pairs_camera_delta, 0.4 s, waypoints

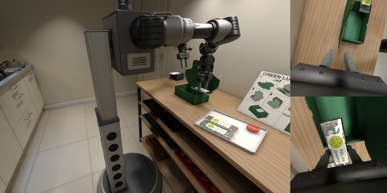R 416 -54 1002, 1 91 41, 89 -20 40, 55. L 363 -277 1257, 17 98 8, -90 19 -39, 36. Base. Camera 499, -1 -91 -42

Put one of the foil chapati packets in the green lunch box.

R: position x=-38 y=-27 z=+101 rotation rx=+0.4 ry=+0.8 rz=+0.5 grip=-2 | L: position x=+0 y=+0 z=+0 grip=-1 | base forward=+0 left=+0 turn_left=+0.0
